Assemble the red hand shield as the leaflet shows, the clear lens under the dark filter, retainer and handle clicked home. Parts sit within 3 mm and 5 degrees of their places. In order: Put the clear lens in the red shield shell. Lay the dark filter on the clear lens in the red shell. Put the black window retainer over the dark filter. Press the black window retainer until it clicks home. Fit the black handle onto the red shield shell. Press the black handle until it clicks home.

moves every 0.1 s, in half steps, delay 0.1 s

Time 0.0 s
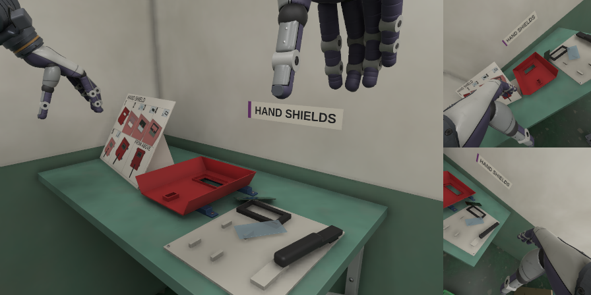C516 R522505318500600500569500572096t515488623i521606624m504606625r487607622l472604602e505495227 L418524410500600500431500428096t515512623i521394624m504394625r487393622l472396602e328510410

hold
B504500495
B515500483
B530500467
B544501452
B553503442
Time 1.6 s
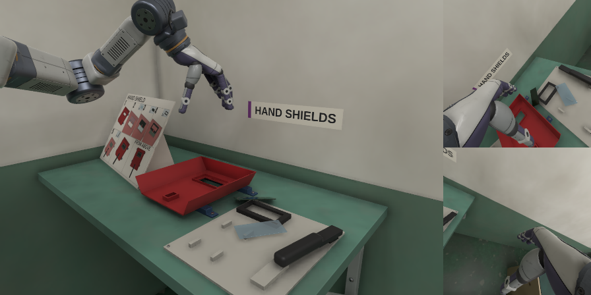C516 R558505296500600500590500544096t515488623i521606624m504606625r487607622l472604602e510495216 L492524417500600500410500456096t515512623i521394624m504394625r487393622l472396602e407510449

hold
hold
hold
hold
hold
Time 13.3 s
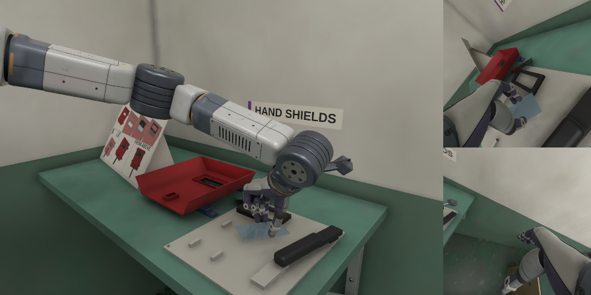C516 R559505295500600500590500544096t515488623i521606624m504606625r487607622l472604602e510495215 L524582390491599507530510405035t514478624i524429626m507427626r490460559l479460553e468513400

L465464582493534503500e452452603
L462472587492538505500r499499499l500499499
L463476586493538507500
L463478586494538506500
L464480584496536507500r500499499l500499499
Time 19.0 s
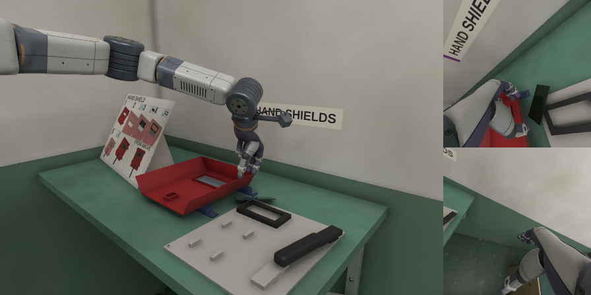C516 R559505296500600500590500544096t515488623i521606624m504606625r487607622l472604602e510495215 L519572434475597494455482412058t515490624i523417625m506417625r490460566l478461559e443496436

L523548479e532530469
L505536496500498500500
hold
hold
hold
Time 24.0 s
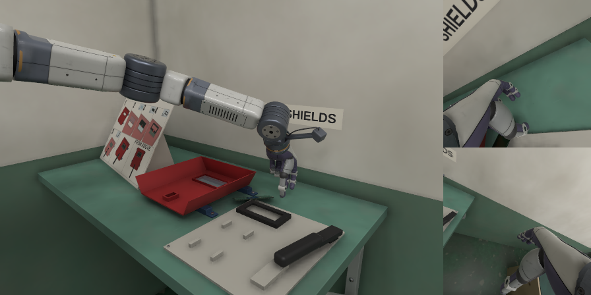C516 R559505295500600500590500544096t515488623i521606624m504606625r487607622l472604602e510495215 L545584435498600494459493409058t515490624i524417625m506417625r490460566l478461559e456508421

L500502507508476498500
L501502503503486499500
hold
hold
hold
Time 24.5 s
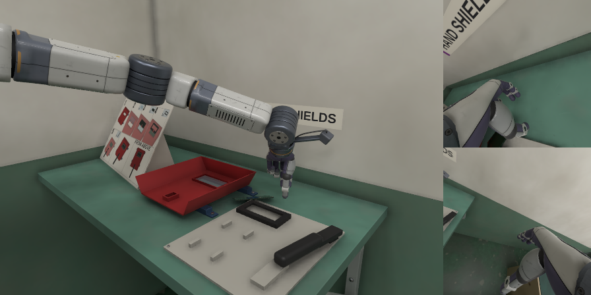C516 R559505295500600500590500544096t515488623i521606624m504606625r487607622l472604602e510494215 L545584437500600499477499403058t515490624i524417625m506417625r490460566l478461559e460508417

L500500500
L496496499499504502500t500487500i500512500m500512500
L487486498498508506500
L475482498494514513500t500488500i500512500m500512500
L464486493492520519500t500491500i500512500m500512500
L455490492492524523500t500491500i500505500m500505500
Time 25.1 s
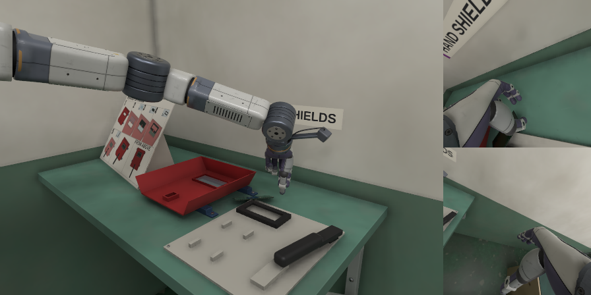C516 R559505295500600500590500544096t515488623i521606624m504606625r487607622l472604602e510494215 L542582436496600497472496404034t515478624i524429625m506429625r490460566l478461559e458506420

L454492489491526525500t500498500i499505500m500505500
L455496492491526525500t500497500
L456498490494526524500t500497499i499503499m500502499e481484521
L464508493495520518500t502483495i499508497m500508497r500500498l501499499e491490513
L481524497498512511500t501494498i500503499m500503499r500500499l501500500
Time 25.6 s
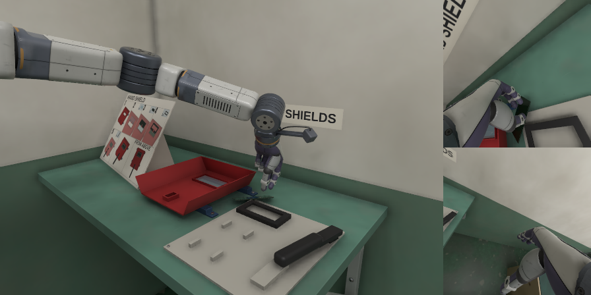C516 R559505295500600500590500544096t515488623i521606624m504606625r487607622l472604602e510495215 L530580434474596494454482413018t515470624i523438625m506437625r490460566l478461559e452503427

L491534499498504506500t502484494i499508498m500508497r500500498l500500498
L498532499t499509503i501495502m500496502r500500501l500500501
L500526500500500500500t500497500i500501500m500502500r500500499l500499500
L500522500t499511504i501494502m500494503r500500501l500500502
L500516500t499507502i501496501m500496501r500500501
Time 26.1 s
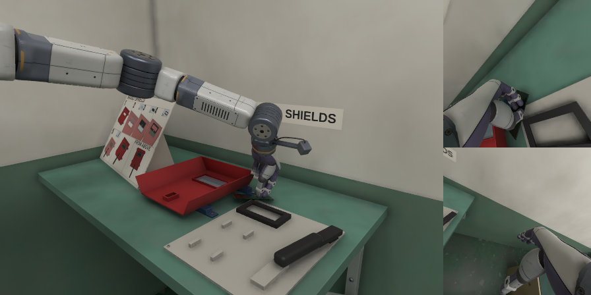C516 R559505295500600500590500544096t515488623i521606624m504606625r487607622l472604602e510495215 L527587433468595494450478416006t516462622i523441624m506442624r490460565l479461559e452505426

Li501493502
L501514498i501492502
L507514497498500499500i501491503
L509512497498500496500i502491503
L511512498497500493500i502490503
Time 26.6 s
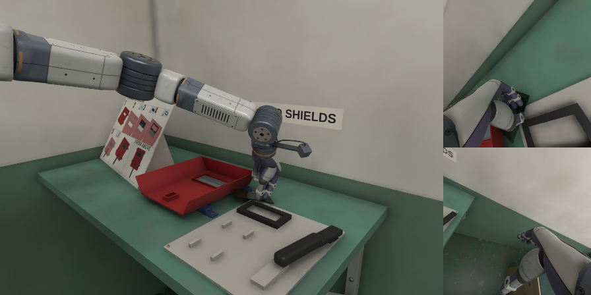C516 R558505295500600500590500544096t515488623i521606624m504606625r487607622l472604602e510495215 L528588433470595494450479416013t515469624i523442624m506439624r490460566l479461560e453506426

L511512498497500493500i502490503m501499501
L511512498499500494500m501499501
L508512498i502491502
L504510498m500499501
L500510500498500499500
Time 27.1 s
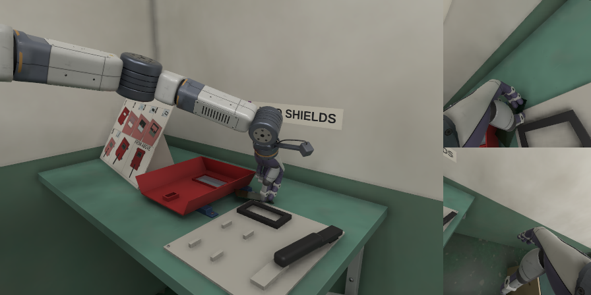C516 R558505295500600500590500544096t515488623i521606624m504606625r487607622l472604602e510495215 L531588432475597494449481416016t515469624i524437626m507438625r490460566l479461560e453507425

hold
Li501496501
Li501497501
Li500499500
L497508501i499500500m500498500
L497502501i500501500
L497494501t500506500i500495499m500492500
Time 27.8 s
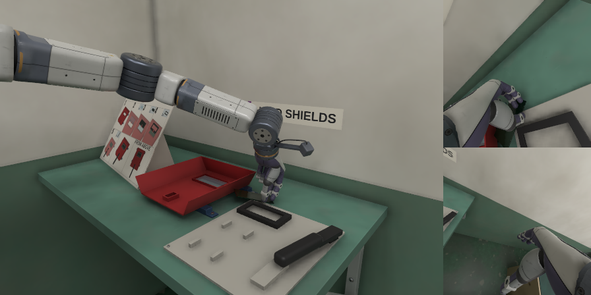C516 R559505295500600500590500544096t515488623i521606624m504606625r487607622l472604602e510495215 L532588432476597494448482417018t515469624i524433626m506438625r490460566l479461560e453507426

L497486501t500518500i500482498m500482500
L500480500t500520500i499480499m500482500
L499480502501492498500t500514500i499489500
L499484504503482495500i499499500
L499488509504474491500i500502500
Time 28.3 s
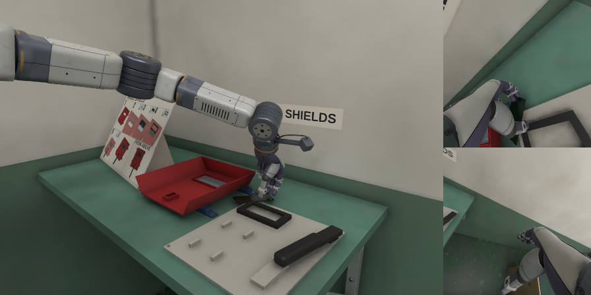C516 R559505295500600500590500544096t515488623i521606624m504606625r487607622l472604602e510495215 L531585433476597493450481416057t515488625i524415625m507418626r490460566l479461560e452506427

L500492512506468487500e499494502
L500496512506464487500e502494497
L498496511506462487500
L498496511508462488500
L499498509509462489500
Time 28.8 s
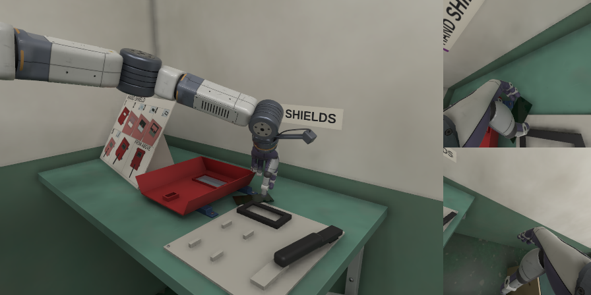C516 R559505296500600500590500544096t515488623i521606624m504606625r487607622l472604602e510495215 L531583435488599492474489404059t515490625i524417625m507417626r490460566l479461560e452504427

L499498509509464489500
L498498511509464489500
L499500509510470492500
L499502504508478495500
L501502503504488498500
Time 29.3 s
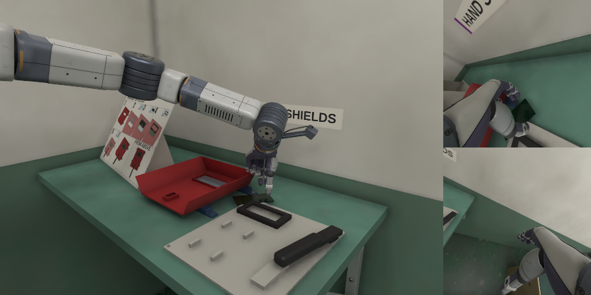C516 R559505295500600500590500544096t515488623i521606624m504606625r487607622l472604602e510495215 L531582438499600498504498400059t515490625i524417625m507417626r490460566l479461560e455506424

hold
hold
L500500500500500500500
hold
L500504500500498500500
L502512501502494501500
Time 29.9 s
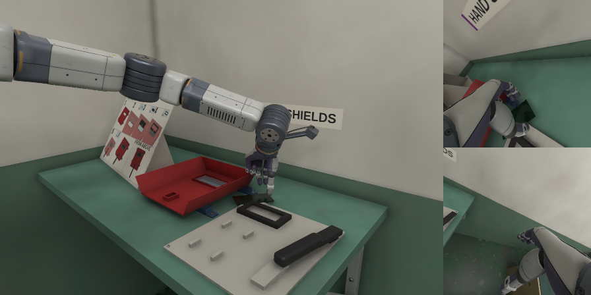C516 R559505295500600500590500544096t515488623i521606624m504606625r487607622l472604602e510495215 L531583438500600500510500400059t515490625i524417625m507417626r490460566l479461560e456507422

L503518502503490499500
L505522503503490499500
L504522505501492498500
L502522504500494500500
L498522503
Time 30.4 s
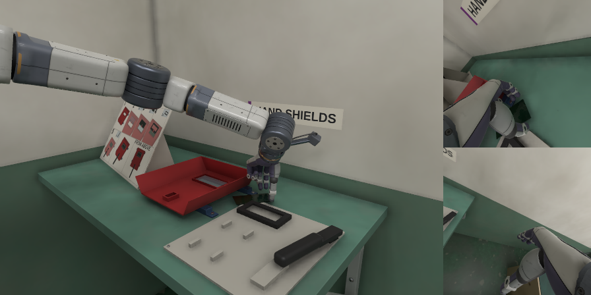C516 R559505295500600500590500544096t515488623i521606624m504606625r487607622l472604602e510495215 L533587439500600502517502401058t515490625i524417625m507417626r490460566l479461560e458510418

L499518502500498500500
L499514502
hold
Lt501498500
hold
